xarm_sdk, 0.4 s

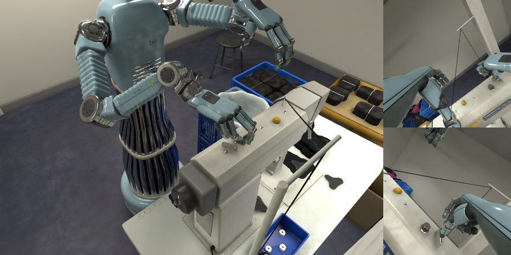R 678 -75 1240, 25 7 -96, 93 25 26, 36, tips 17 63 127, 26 115 127, 7 116 128, -10 63 71, -21 61 62. L 591 96 1391, 0 0 -100, -100 0 0, 108, tips 16 -23 126, 25 -155 127, 7 -155 127, -11 -156 122, -28 -156 103. Camera 993 -500 1777, -55 46 -70, 64 77 0
right.set_servo_cartesian([677.8, -74.5, 1239.6, 164.8, 0.2, 105.0])
right.set_gripper_position(281)
right.move_thumb(16.5, 63.1, 126.9)
right.move_index(25.6, 115.1, 127.5)
right.move_middle(6.9, 115.5, 127.6)
right.move_ring(-9.7, 62.8, 71.5)
right.move_little(-21.1, 60.7, 62.4)
left.set_servo_cartesian([591.2, 96.5, 1391.2, 180.0, 0.0, -90.0])
left.set_gripper_position(850)
left.move_thumb(16.1, -22.9, 126.4)
left.move_index(24.9, -155.2, 127.3)
left.move_middle(6.5, -155.1, 127.3)
left.move_ring(-11.4, -155.8, 122.5)
left.move_little(-28.0, -155.7, 103.1)

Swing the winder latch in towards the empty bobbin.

right.set_servo_cartesian([688.2, -98.1, 1224.5, 159.1, 0.2, 105.1])
right.set_gripper_position(280)
right.move_thumb(16.4, 62.6, 126.8)
right.move_index(25.5, 114.9, 127.4)
right.move_middle(6.9, 115.7, 127.7)
right.move_ring(-9.8, 62.9, 71.7)
right.move_little(-20.3, 60.8, 62.4)
left.set_servo_cartesian([591.1, 96.8, 1391.2, 180.0, 0.0, -90.0])
